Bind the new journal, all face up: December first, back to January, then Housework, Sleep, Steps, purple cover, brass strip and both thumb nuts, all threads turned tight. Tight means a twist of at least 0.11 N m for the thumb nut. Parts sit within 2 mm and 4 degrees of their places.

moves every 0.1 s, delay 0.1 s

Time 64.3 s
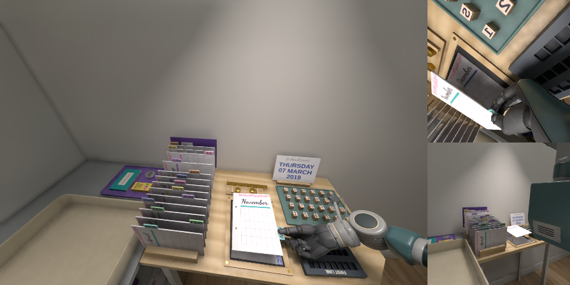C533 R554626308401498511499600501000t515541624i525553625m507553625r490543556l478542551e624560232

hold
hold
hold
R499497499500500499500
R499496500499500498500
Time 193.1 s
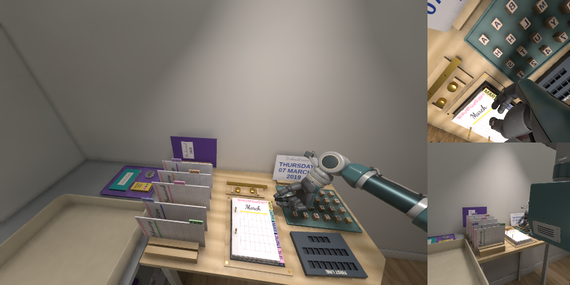C533 R556617334411545492546589493010t515535624i524560625m506560625r490540566l478539560e618568262

R448474484510473480500e487489531
R447474484511472481500
R448474481512472482500
R448474477513471483500
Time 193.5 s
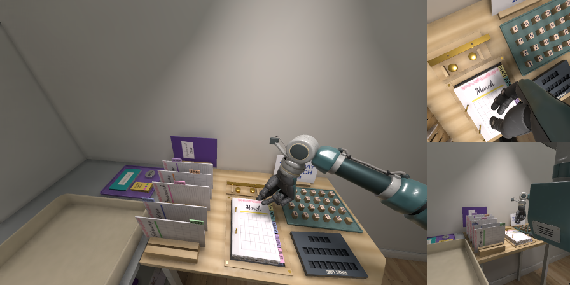C533 R536607326436571471564571529010t515534625i524559625m506559625r490540566l478539560e611563276

R448473473514471485500
R448474471514471486500
R450476470515471487500e463476537
R451478470517471488500e461462532
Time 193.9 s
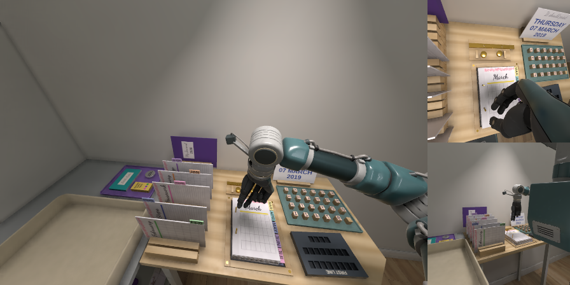C533 R514597313471590468553543573010t515534625i524559625m506559625r490540566l478539560e597556293

R454482471518472489500e458453526
R458487473518473489500e456456522
R465492479518475491500e458464515
R471497485517479493500e465467509
